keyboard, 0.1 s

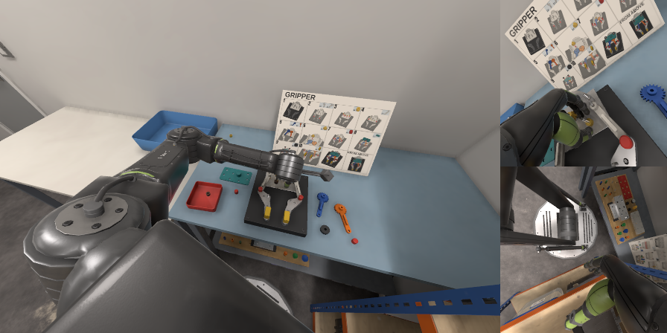R 201 670 -231, 18 76 -63, -23 65 72, 96, tips 15 -12 123, 21 106 124, 4 106 125, -13 107 122, -28 104 102. L 141 515 373, 1 100 0, -24 1 -97, 22, tips 15 -28 124, 24 -65 125, 7 -66 125, -10 -41 63, -22 -40 58. Base. Head 33 49. Camera 1425, 0 76 65, 100 0 0

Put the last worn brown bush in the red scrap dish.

L> a1 r10
